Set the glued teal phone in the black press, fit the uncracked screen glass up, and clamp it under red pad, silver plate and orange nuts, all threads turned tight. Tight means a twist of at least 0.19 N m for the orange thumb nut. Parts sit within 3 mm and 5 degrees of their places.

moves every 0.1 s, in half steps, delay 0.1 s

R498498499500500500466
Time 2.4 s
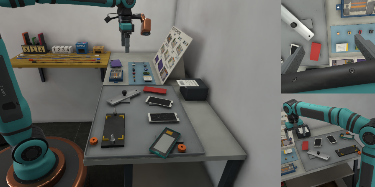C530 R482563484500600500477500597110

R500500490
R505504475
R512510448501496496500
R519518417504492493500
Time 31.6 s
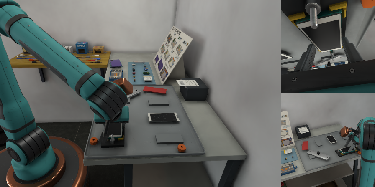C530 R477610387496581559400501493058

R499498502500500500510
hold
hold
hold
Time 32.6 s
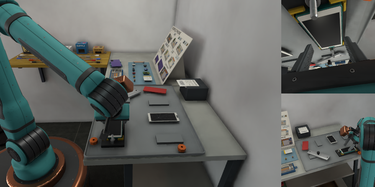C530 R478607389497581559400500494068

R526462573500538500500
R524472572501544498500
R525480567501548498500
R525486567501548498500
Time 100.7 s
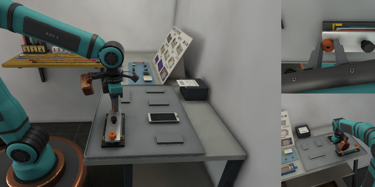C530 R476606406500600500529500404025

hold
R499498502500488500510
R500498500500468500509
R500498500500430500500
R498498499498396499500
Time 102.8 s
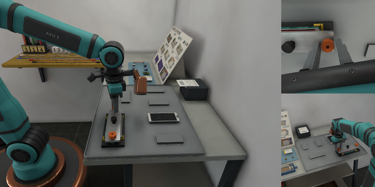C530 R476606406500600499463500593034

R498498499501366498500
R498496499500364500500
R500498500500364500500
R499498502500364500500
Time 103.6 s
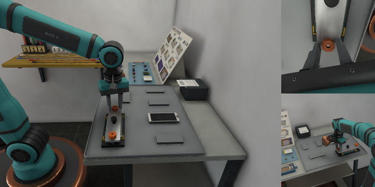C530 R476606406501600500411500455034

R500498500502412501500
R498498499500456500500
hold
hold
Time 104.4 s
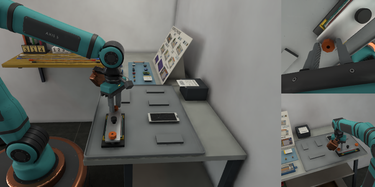C530 R476606406500600500452500412034

hold
R499498502500508500492
R499498502500544500500
R499498502500586500500
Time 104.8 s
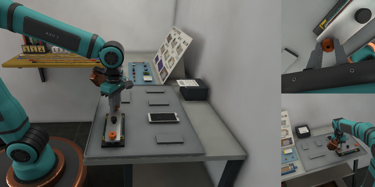C530 R476606406500600499451500413025

R499498502500618500500
R499498502501628498500
R499498502501630498500
R499498502501630498500
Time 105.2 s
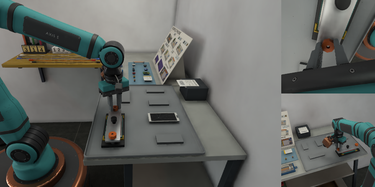C530 R476606406500600500411500455025

R499498502501630498500
R499498502501630498500
R499498502501630498500
R499498502501630498500
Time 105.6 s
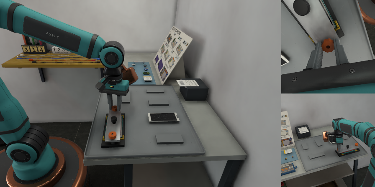C530 R476606406500600500402500522025

R499498502500630500500
R499498502500630500500
R500498500498630499500
R500498500498630499500
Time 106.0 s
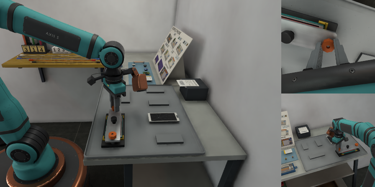C530 R476606406500600500455500589025

R500498500498630499500
R500498500498630499500
R500498500498630499500
R500498500498630499500
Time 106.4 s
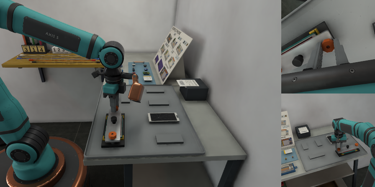C530 R476606406500600500522500598025

R500498500500630500500
R500498500500630500500
R500498500500630500500
R500498500500630500500
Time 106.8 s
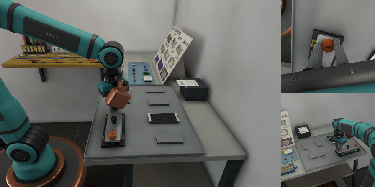C530 R476606406500600500584500554025

R500498500500630500500
R500498500500630500500
R500498500500630500500
R500498500500630500500
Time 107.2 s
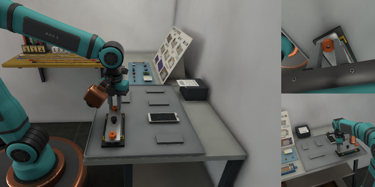C530 R476606406500600500595500469025

R500498500500630500500
R500498500500622500500
R500498500500586500500
hold
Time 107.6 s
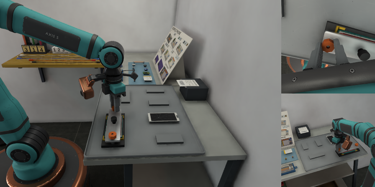C530 R476606406500600500554500416025

hold
hold
hold
R499498502500488500510
R499498502500470500509
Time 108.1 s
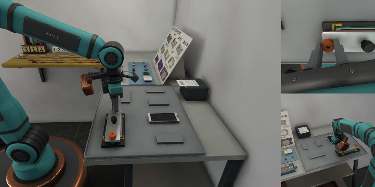C530 R476606406500600500529500404025

R499498502500434500500
R498498499500404500500
R498498499500382500500
R498498499500376500500
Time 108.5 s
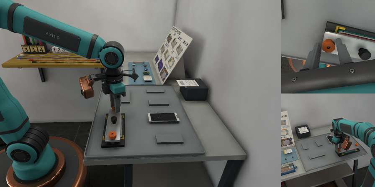C530 R476606406500600500558500419034

R497498500500374500500
R497498500500374500500
R497498500500374500500
R498498499498374499500
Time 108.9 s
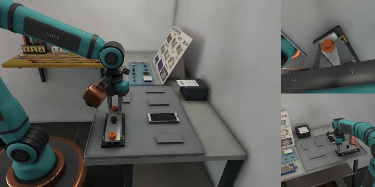C530 R476606406500600500598500481034

R498498499498376499500
R498498499498376499500
R499498502500376500500
R499498502500374500500
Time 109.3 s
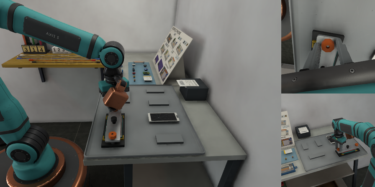C530 R476606406500600500584500554034

R497498500500374500500
R498498499501374498500
R498498499501376498500
R498498499500376500500
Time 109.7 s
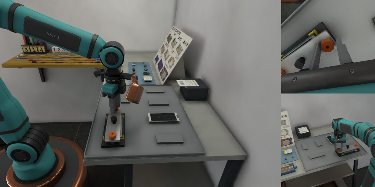C530 R476606406500600499523501597034

R497498500500376500500
R497498500500374500500
R498498499500374500500
R498498499500374500500
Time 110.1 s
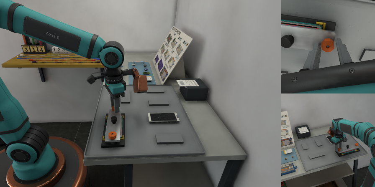C530 R476606406500600500449500586034

R500498500500376500500
R500498500502376501500
R500498500502376501500
R498498499500382500500
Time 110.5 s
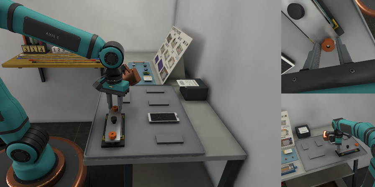C530 R476606406500600500404501527034

R497498500500416500500
hold
hold
hold
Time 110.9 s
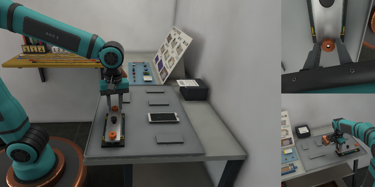C530 R476606406500600500404500472034

hold
R498498499500500500492
hold
R498498499500500500492
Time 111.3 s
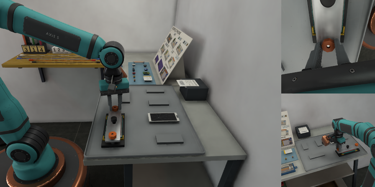C530 R476606406500600500404500472026

R500498500
hold
R500498500500500500492
R500498500500524500500
R500498500500566500500
R500498500500606500500
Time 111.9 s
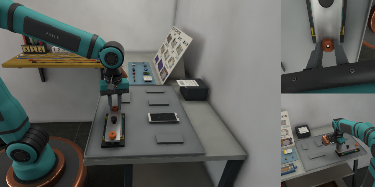C530 R476606406500600500402500478025

R500498500500628500500
R500498500500632500500
R500498500500632500500
R500498500500632500500
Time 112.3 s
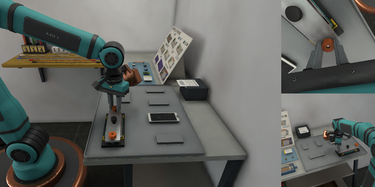C530 R476606406500600500413500550025

R500498500500632500500
R500498500500634500500
R500498500500632500500
R499498502500632500500
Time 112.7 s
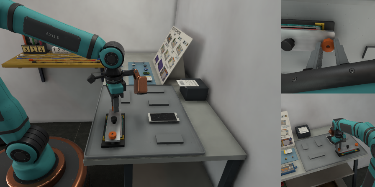C530 R476606406500600500475500597025

R499498502500632500500
R499498502500634500500
R499498502500634500500
R499498502500632500500
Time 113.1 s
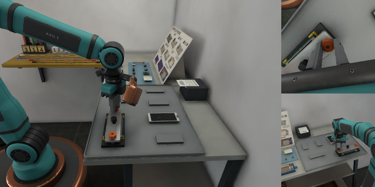C530 R476606406500600500553500585025

R499498502500632500500
R499498502500632500500
R499498502500632500500
R499498502500632500500
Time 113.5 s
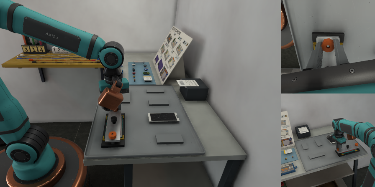C530 R476606406500600500598500522025

R499498502500632500500
R499498502500634500500
R499498502500634500500
R499498502500610500500
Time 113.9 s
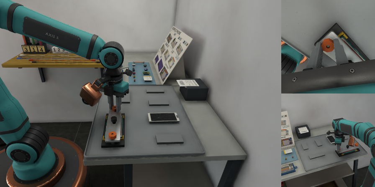C530 R476606406500600500589500454025

R500498500500566500500
R500498500500528500500
hold
hold
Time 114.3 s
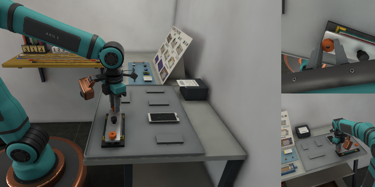C530 R476606406500600500558500419025

hold
R499498502500504500512
hold
hold
hold
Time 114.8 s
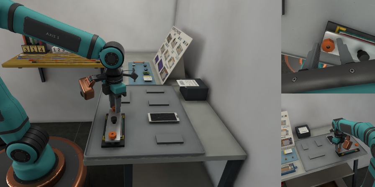C530 R476606406500600500557500418037

hold
hold
R500484500501500498533
R502464501
R506432502
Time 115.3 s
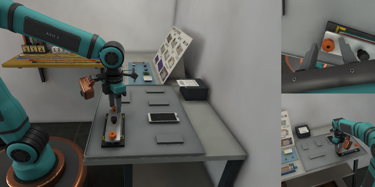C530 R476605406500600500556500417056

R515406504
R530390511
R543386517
R553398520
